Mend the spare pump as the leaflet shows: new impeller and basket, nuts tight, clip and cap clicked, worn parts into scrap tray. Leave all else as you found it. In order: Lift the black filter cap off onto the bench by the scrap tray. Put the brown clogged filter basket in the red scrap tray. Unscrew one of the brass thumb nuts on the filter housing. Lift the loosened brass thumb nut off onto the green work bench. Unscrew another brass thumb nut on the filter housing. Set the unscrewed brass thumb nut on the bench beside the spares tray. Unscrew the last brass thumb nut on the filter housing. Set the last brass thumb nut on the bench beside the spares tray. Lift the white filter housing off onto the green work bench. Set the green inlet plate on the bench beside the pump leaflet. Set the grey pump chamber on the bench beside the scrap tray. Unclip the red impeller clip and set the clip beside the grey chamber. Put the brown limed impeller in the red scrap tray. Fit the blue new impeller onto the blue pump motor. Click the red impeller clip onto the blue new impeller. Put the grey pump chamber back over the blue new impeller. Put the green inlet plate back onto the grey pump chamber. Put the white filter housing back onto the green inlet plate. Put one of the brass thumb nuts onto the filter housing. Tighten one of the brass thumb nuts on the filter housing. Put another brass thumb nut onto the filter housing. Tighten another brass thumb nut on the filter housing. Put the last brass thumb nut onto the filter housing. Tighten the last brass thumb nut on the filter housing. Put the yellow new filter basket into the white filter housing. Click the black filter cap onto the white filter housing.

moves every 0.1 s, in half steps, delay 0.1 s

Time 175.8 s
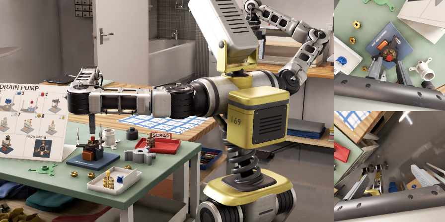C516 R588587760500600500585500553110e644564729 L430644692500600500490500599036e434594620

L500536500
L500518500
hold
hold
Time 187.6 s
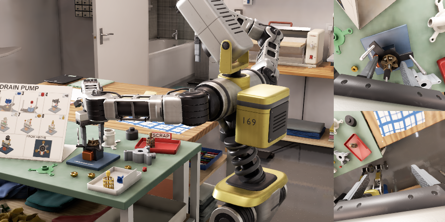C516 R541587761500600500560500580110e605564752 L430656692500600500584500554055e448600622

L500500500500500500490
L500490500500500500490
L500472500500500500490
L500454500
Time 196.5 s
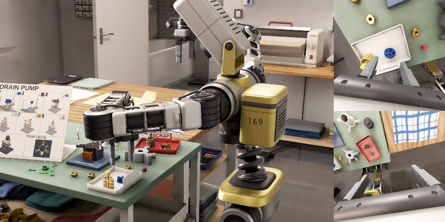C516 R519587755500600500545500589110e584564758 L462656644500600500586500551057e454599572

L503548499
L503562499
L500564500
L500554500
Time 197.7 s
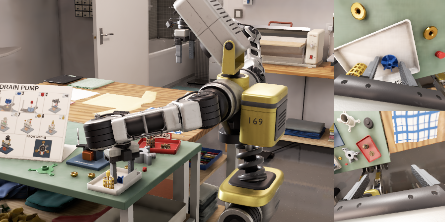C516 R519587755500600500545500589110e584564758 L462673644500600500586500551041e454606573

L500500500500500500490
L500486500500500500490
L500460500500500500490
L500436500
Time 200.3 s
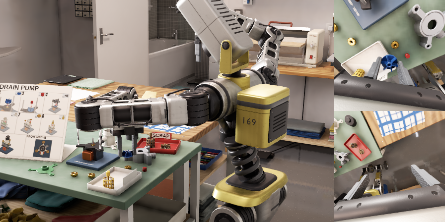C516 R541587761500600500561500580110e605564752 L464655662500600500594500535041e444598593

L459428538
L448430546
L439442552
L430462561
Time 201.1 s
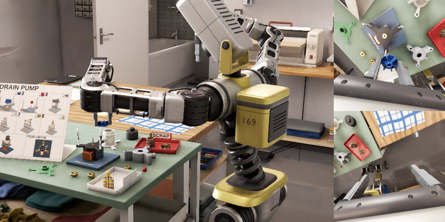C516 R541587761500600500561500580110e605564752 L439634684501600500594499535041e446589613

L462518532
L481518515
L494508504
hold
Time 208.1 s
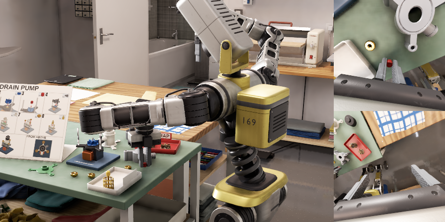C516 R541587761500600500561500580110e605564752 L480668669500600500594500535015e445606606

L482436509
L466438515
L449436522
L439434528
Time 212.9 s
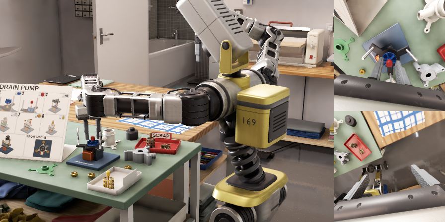C516 R541587761500600500561500580110e605564752 L430651692500600501594500535031e448597621

hold
hold
L503478499
L503454499
L500436500
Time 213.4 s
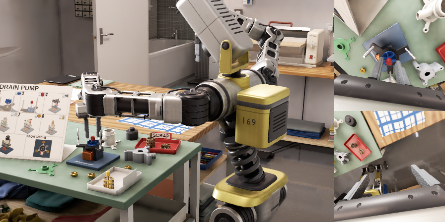C516 R541587761500600500561500580110e605564752 L430648692500600501594500535031e448596621

L504430500498496499540
L526438502498476499540
L555454505500454500540
L582484505500444500514e499486493
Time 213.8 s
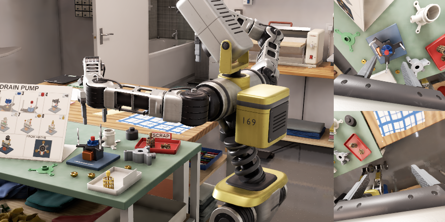C516 R541587761500600500561500580110e605564752 L434634692500600500589500546073e448590622

L600508505500442500500
L608518506500442500500
L609522509498442499500
L601536507499442497500
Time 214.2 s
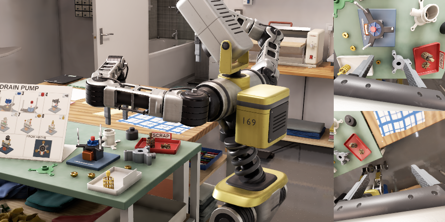C516 R541587761500600500561500580110e605565752 L456635693499600500561500579078e448588621

L586554507501442498500
L558578504500442500500
L537592502500442500500
L521584502500442500500
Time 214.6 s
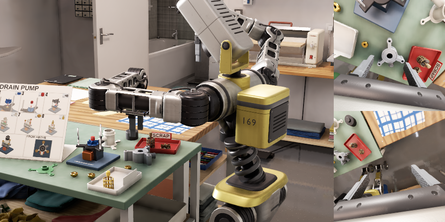C516 R541587761500600500561500580110e605565752 L473649695500600500521500598078e449593626

L513562500500448500500
L507532499501468498500
L504510500501488498500
L499500502
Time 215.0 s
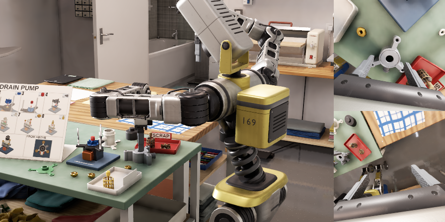C516 R541587761500600500561500580110e605565752 L475660695500600500491500600078e450601627

hold
L500504500
L500520500
L498538499
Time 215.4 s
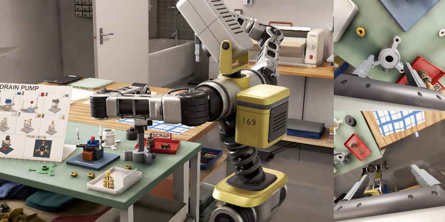C516 R541587761500600500561500580110e605565752 L475661695500600500490500600078e450601627

L498542499
L500534500
L502518501499500502500
hold
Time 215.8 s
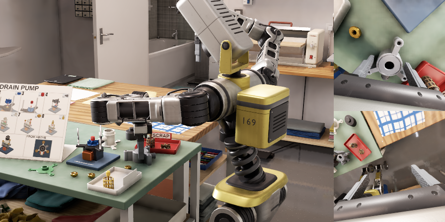C516 R541587761500600500561500580110e605565752 L475669695500600500490500600078e450605627

hold
L498500499
hold
hold
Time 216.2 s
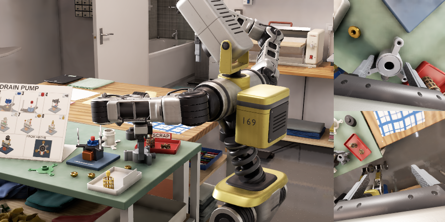C516 R541587761500600500561500580110e605565752 L475669695500600500490500600078e451605628

L500500500500500500460
L500500500500500500460
L500500500500500500460
L500500500500500500490
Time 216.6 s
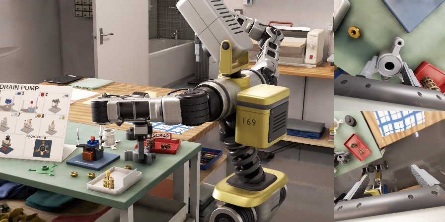C516 R541587761500600500561500580110e605565752 L475669695500600500490500600060e451605628

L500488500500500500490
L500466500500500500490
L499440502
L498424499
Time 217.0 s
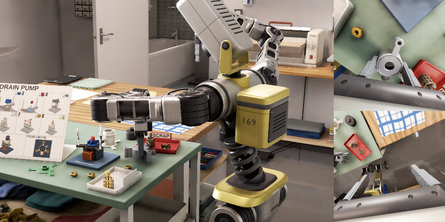C516 R541587761500600500561500580110e605565752 L475666695500600500490500600060e450603628

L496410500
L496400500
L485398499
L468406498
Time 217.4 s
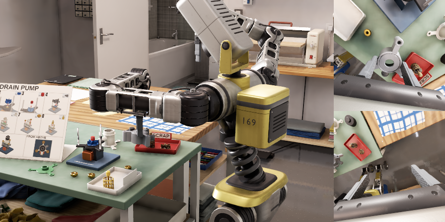C516 R541587761500600500561500580110e605565752 L474644695499600500490500600062e450594627

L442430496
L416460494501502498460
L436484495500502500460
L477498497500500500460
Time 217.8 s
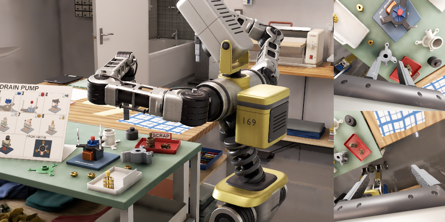C516 R541587761500600500561500580110e605565752 L460631694500600500491500600026e449587624

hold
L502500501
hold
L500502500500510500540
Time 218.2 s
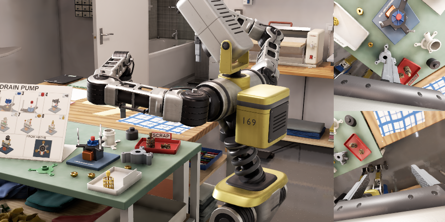C516 R541587761500600500561500580110e605565752 L459631694500600500491500600000e449587623

L505508498500544500540
L512516499500578500540
L515522501500592500540
L518526500500596500535
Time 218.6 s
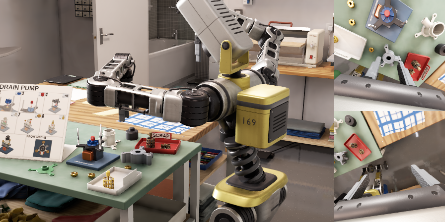C516 R541587761500600500561500580110e605565752 L461633694500600500531500595058e448588623

L519532498500596500500
L519540498500596500500
L519544498500594500500
L521546499500594500500
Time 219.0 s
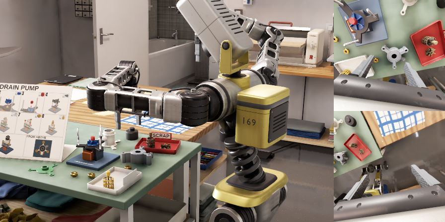C516 R541587761500600500561500580110e605565752 L465641693500600500586500551079e448592623

L519546498500596500500
L519546498501596498500
L518544500501594498500
L516542499500594500500
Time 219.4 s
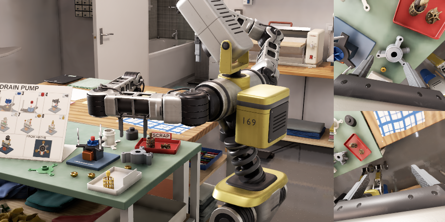C516 R541587761500600500561500580110e605565752 L469651693500600500598500481079e448597624

L514536498500596500500
L513530500500596500500
L509524500500596500500
L507518499500586500500
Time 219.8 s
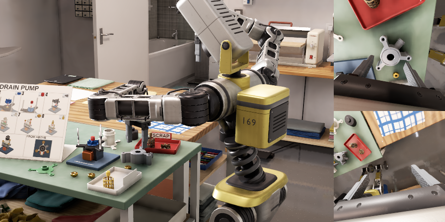C516 R541587761500600500561500580110e605565752 L472658693500600500568500426079e449601625

L504510500501550498500
L502502501501516498500
L498500499500502500500
hold
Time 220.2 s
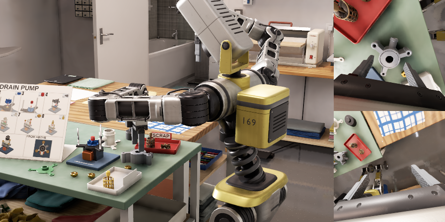C516 R541587761500600500561500580110e605565752 L473660693500600500533500405079e449602625

L500504500
L500522500
L501540498
L501542498
L500532500
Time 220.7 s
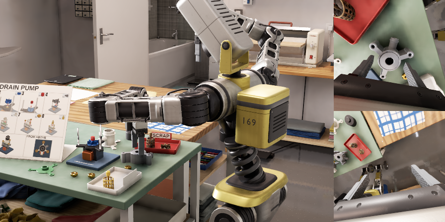C516 R541587761500600500561500580110e605565752 L473665693500600500533500406079e449604625

L499516502
L500506500
hold
hold
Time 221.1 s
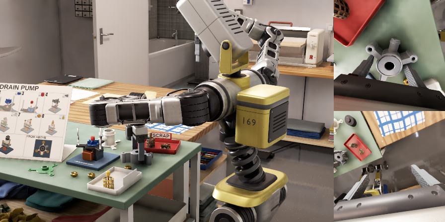C516 R541587761500600500561500580110e605565752 L473669693500600500533500406079e450607625

L500500500500500500460
L500500500500500500460
L500500500500500500460
L500500500500500500490
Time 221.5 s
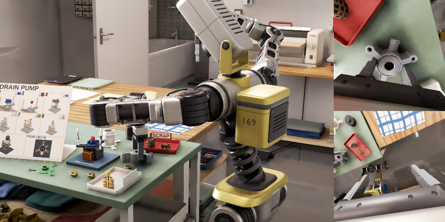C516 R541587761500600500561500580110e605565752 L473669693500600500533500406060e450607625

L500492500500500500490
L500468500500500500490
L500442500500502500500
L497426501500504500500
L496418500500508500500
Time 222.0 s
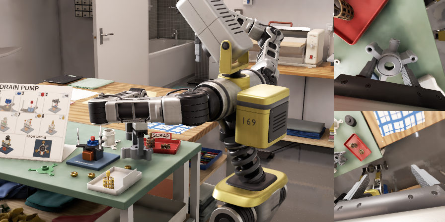C516 R541587761500600500561500580110e605565752 L473663693500600500532500405060e449603624

L496408500500510500500
L491402500500508500500
L476406499498508499500
L454420498498510499500
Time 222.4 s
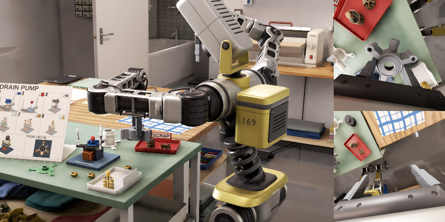C516 R541587761500600500561500580110e605565752 L471643693500600501526501404060e449594624

L428448498500510500500
L408470497500508500500
L401482498499508502500
L400484500501508503500
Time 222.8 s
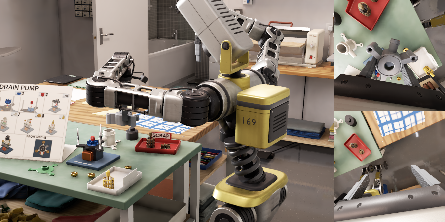C516 R541587761500600500561500580110e605565752 L457631692501600500519499402060e448588622

L402484499502510501500
L411490496500510500500
L432504498499508502500
L458516499499508502500
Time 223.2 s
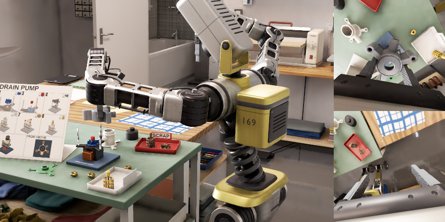C516 R541587761500600500561500580110e605565752 L436627692501600500512500401060e448586622

L482514500
L496506500
hold
L500500500
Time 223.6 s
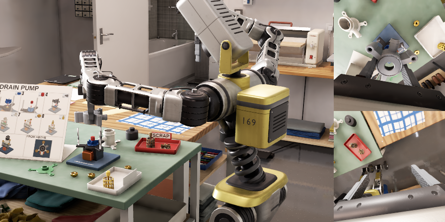C516 R541587761500600500561500580110e605565752 L430630691500600500509500400060e449587623

L500504500
L499520502
L501534503
L502532501502500501500
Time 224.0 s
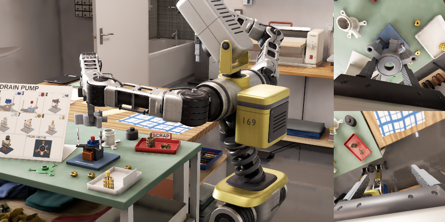C516 R541587761500600500561500580110e605565752 L430632692500600500509500400060e448588623

L500524500
L500530500
L500542500
L498554499
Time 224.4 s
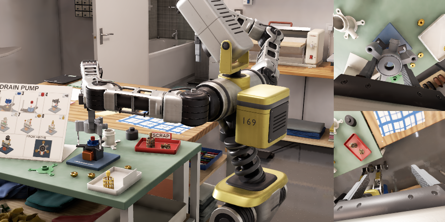C516 R541587761500600500561500580110e605565752 L430640692500600500509500400060e448592622

L498558499
L500548500
L500534500
L500516500
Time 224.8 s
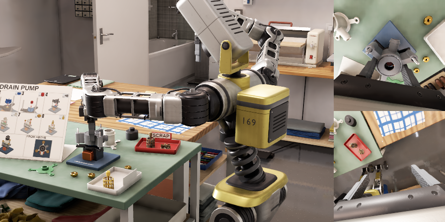C516 R541587761500600500561500580110e605565752 L430650692500600500509500400060e448597621

L500504500
hold
hold
L500500500500500500516
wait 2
